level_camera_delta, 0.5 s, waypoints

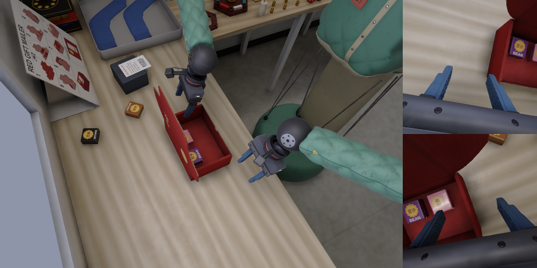R -28 791 571, -30 95 -10, -32 0 95, 90. L 183 778 315, -41 90 -11, -43 -9 90, 60. Base. Camera 1694, 4 87 49, 100 -5 0

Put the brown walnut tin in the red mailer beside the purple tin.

R410516593501534499500 L499500500500500500500 B500500500
